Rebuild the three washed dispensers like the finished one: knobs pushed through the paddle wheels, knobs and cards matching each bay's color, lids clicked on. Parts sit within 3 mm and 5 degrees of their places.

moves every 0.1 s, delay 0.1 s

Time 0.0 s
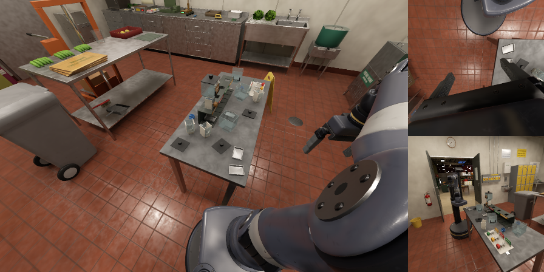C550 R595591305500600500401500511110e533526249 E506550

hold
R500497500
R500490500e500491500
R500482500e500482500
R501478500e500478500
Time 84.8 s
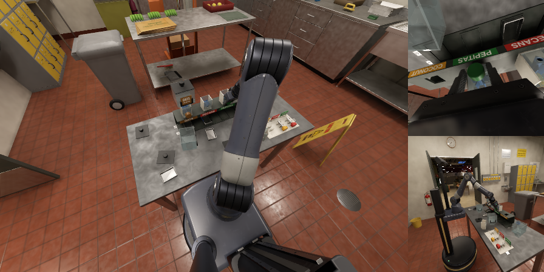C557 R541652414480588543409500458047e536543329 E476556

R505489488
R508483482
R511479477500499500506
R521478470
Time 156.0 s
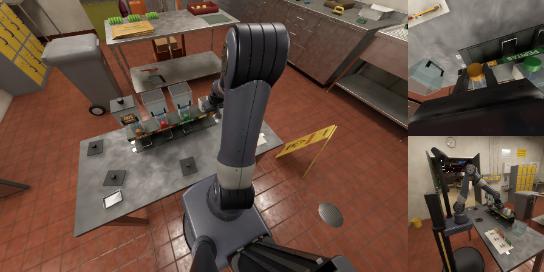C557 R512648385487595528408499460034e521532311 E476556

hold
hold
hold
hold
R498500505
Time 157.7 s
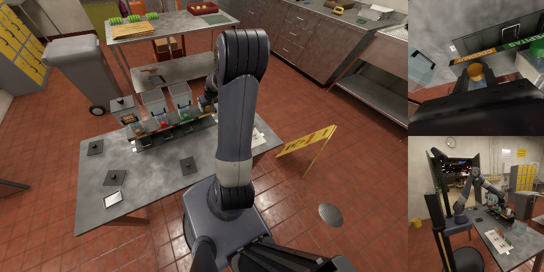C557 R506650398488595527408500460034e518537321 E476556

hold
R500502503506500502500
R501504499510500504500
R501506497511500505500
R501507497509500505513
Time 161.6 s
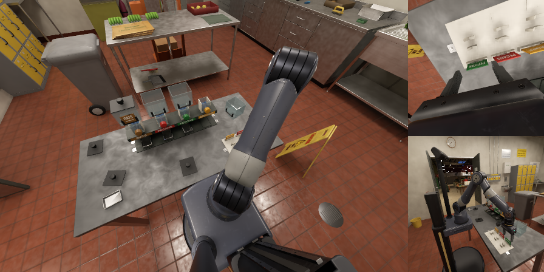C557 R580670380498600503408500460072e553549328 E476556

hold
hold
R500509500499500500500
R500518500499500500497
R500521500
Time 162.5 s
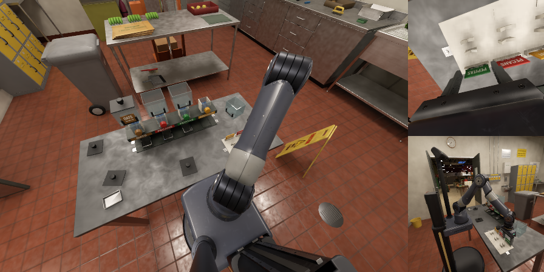C557 R580678380498600502408499460069e555554333 E476556

R500500499500500500488
hold
hold
hold
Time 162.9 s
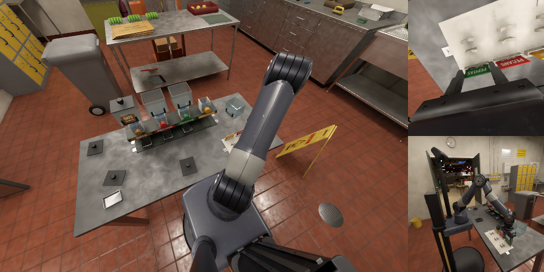C557 R580678380498600502408499460060e555554333 E476556

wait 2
R500490500
R499479500
R496465500
R490456500
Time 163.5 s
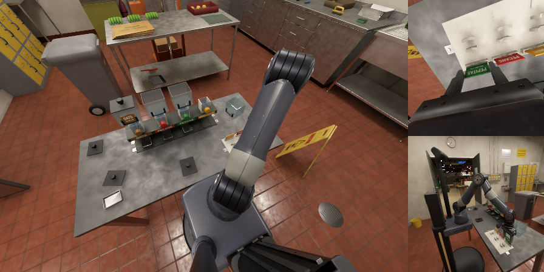C557 R580672380498600502408499460060e554551331 E476556

R477451501
R463452502499500501500
R453459500
R448464498499500502500
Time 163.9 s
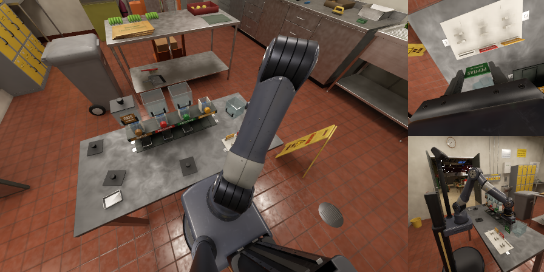C557 R568652381498600502408499460060e545541322 E476556

R445467496499500502500
R445470495499500502500
R444471495499500502500
R443471494499500502500
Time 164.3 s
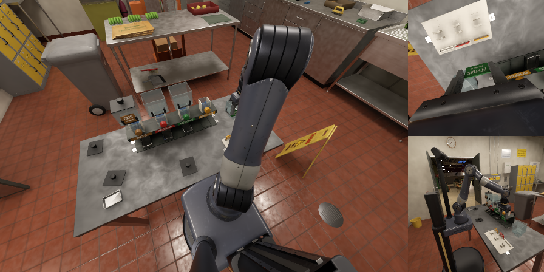C557 R542637380496600500408496460060e530532311 E476556

R443471493499500502500
R444470492499500503500
R445470492499500503500
R444469492499500502500
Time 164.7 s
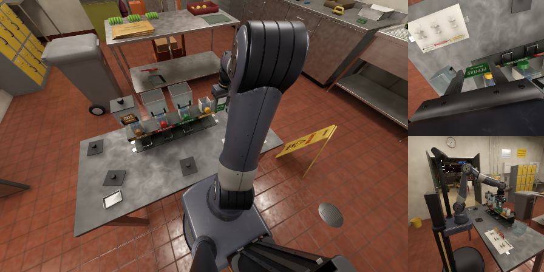C557 R521626378493600499409494460060e524529304 E476556

R445470492499500502500
R446470492499500502500
R446469493499500502500
R449472495499500502500
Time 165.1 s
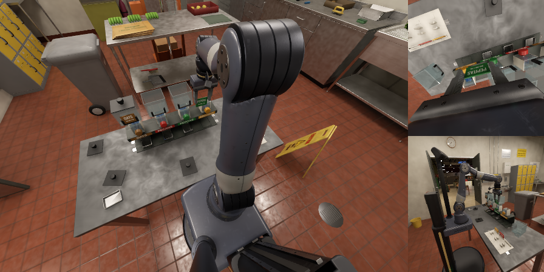C557 R497613375492600498409492460060e518527298 E476556

R457481501499500502500
R467490506
R481500509
R491506510
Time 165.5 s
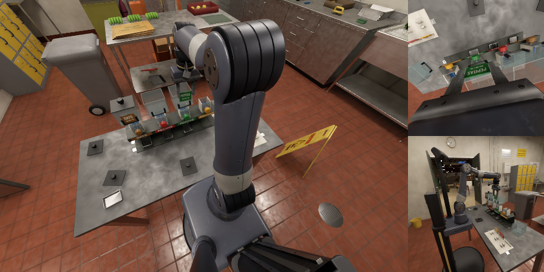C557 R480606376490599497409490460060e514528299 E476556

hold
R500502502
hold
hold
hold
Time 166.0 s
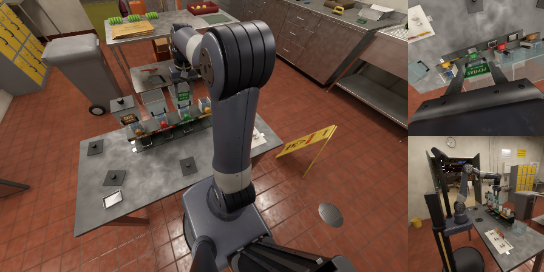C557 R479608378490599497409490460060e512529303 E476556

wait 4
R502499500
hold
hold
hold
R500504502
R499508504501499501500
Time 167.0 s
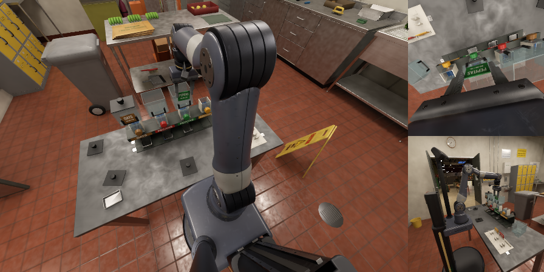C557 R479608378490599497409490460060e512529303 E476556

R500510503
R501508501
R502506500
R502504500500500499500
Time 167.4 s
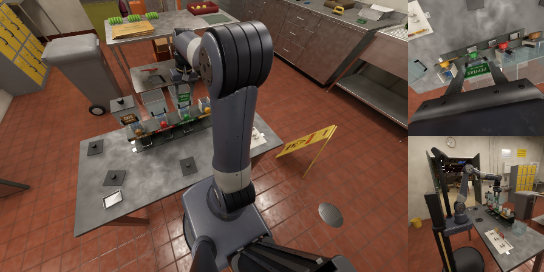C557 R479611380489599498409489459060e512530304 E476556

R501506500501500498500
R499508500501500497500
R498510499502500495500
R497512498503500493500
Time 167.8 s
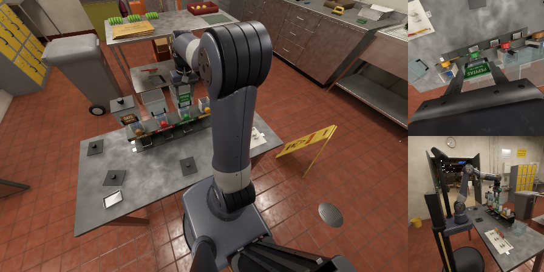C557 R479612380492600499409493460060e511530304 E476556

R497513498502499495500
R499514499
R499514500
R499514500
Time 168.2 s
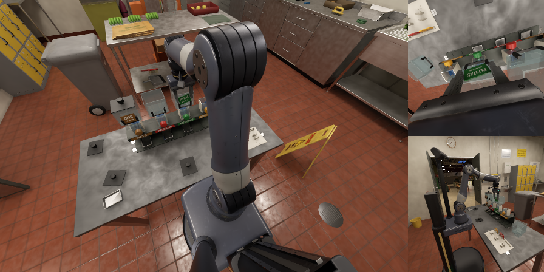C557 R478615380501600504409502459062e509530304 E476556

R499514500
hold
hold
hold
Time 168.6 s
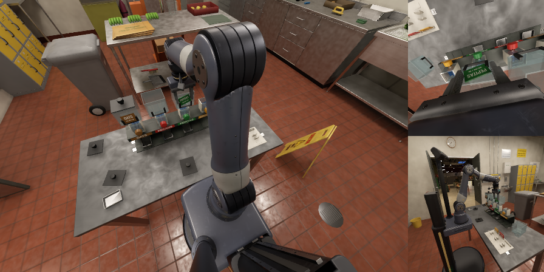C557 R478617380501600504409502459064e509530305 E476556

R499503500
R499495500
R499483500498500502500
R501475500
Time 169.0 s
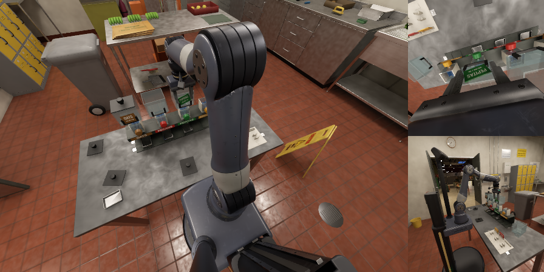C557 R478615379500600502409500459064e510530304 E476556

R502479498499500503500
R503488497498500506500
R504494497497500507500
R504498497497500506500
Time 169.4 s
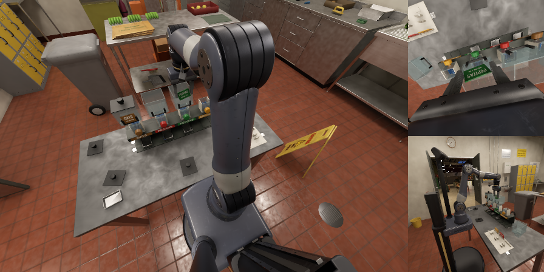C557 R479608379493600500409494459064e511529302 E476556

hold
hold
hold
hold
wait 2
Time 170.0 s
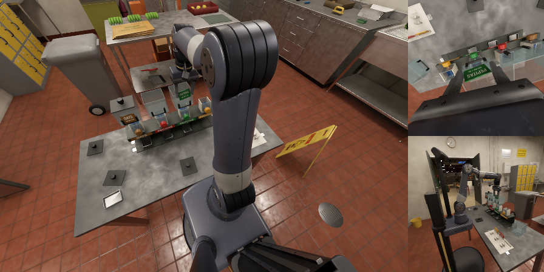C557 R479608378489599498409489459064e513529302 E476556

hold
R501500502498501501500
R500501505496501502500
R499504507496501502500
R498507506
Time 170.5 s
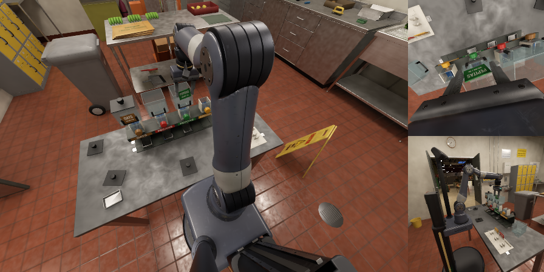C557 R479608380487599494409486461064e512530306 E476556

R499509503
R500509501501500500500
R501510501
R501511503
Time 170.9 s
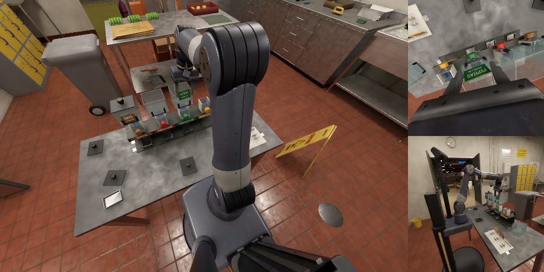C557 R479610381486599494409484461064e512531307 E476556

R501512503501500497500
R500515502502500494500
R499519502503500491500
R498523502504500488500
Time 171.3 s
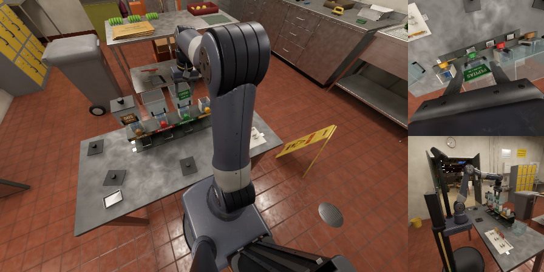C557 R478610381486599495409485461064e511531307 E476556

R499527502
R501532503
R503535504
R497489503500500502500
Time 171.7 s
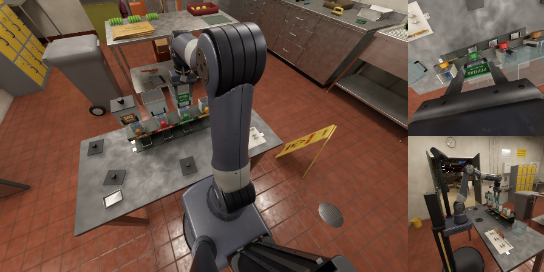C557 R478615381492600497408491461063e510531307 E476556

hold
hold
hold
R501499499501500498500
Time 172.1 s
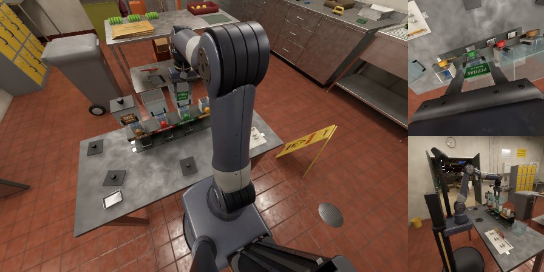C557 R477610381488599497409488461060e511530305 E476556

R501497499
R501493499
R503492499499500501500
R507495497497500501500
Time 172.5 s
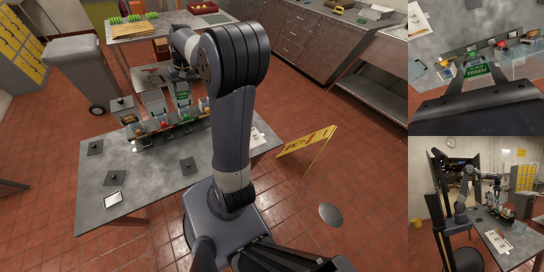C557 R477608381490599498409489461060e511530305 E476556

R508498496497500501500
R505499497
hold
hold
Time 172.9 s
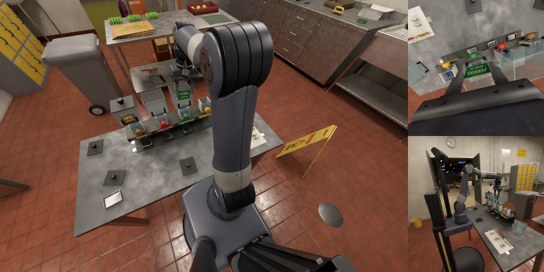C557 R479607380488599495409487461060e512530305 E476556

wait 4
R501501498502499500500
R501503496504499501500
R500505499
R498507503501500500500
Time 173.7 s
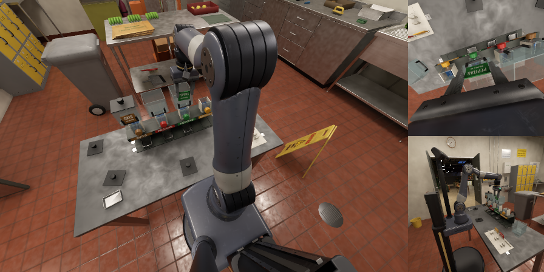C557 R479608379488599498409488460060e513529303 E476556

R498509504
R500508501
R502506500
R503504501501500500500
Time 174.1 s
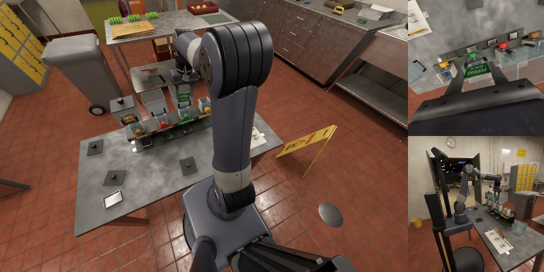C557 R479612380488599498409488460060e512530304 E476556

R502503500501500498500
R500505499502500496500
R498507499503500494500
R498508498503500493500
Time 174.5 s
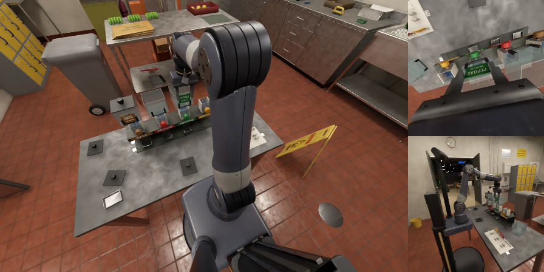C557 R479614380492600500409493460060e512530304 E476556

R499509498
R500510499501500499500
R501508500
R501506499
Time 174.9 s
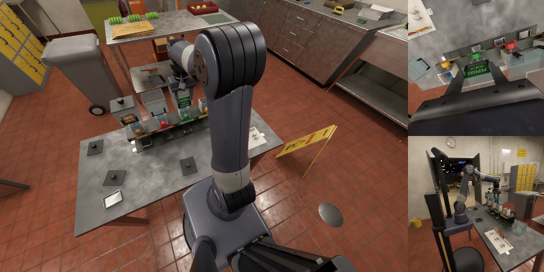C557 R478618380497600503409499459060e510530305 E476556

hold
R500501500
hold
hold
R501500500500500500508
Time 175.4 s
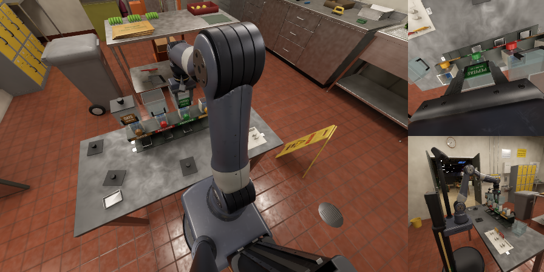C557 R478619380497600503409499459060e510530305 E476556

hold
hold
hold
R501499498
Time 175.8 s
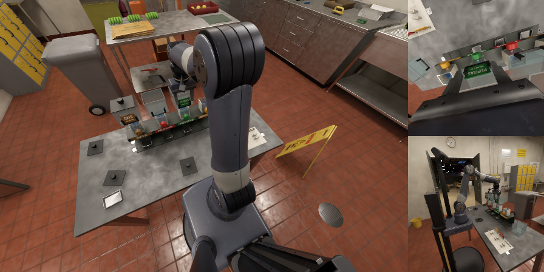C557 R478619380498600503409499459068e510530305 E476556

R504495492
R509490486500501500500
R520488486500506500500
R532490492500511500540
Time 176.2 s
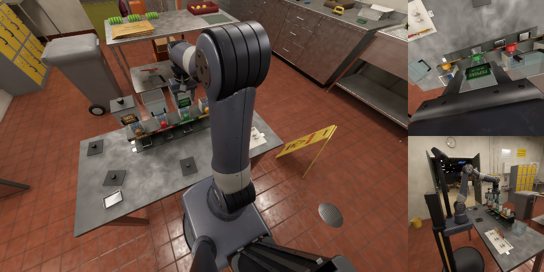C557 R480617377498600503408499460068e511529302 E476556

R545498504499518500540
R554507516499524499540
R558515523499528499533
R556518526499529500500
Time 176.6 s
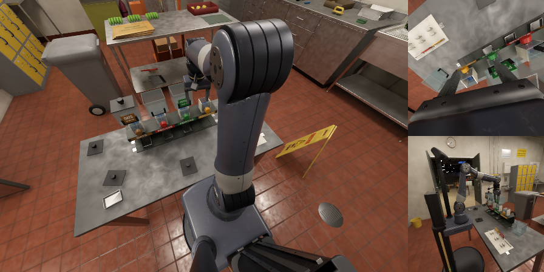C557 R497617378498600502401499484086e516528300 E476556

R555521528499530500500
R553522529499531499500
R551523530499531499500
R551523533500531499500
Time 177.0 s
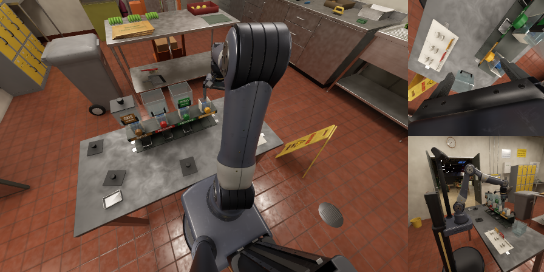C557 R521625389499600501404499529110e522532311 E476556

R548522535500529500500
R545522536500526500500
R543523537500524500500
R538523535500520500500
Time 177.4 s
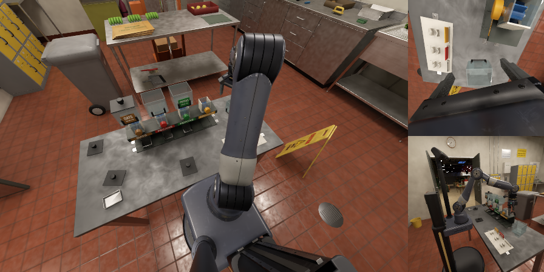C557 R542635403500600500426500567110e530542327 E476556

R528525528500513500500
R518526520500507499500
R507521510501503499500
R501515502
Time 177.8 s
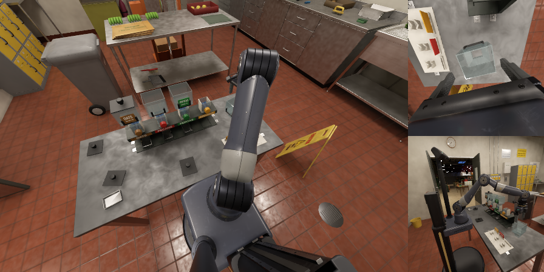C557 R555646415500600499442501581110e537554340 E476556

R500508499
R500503499500500500500
hold
hold
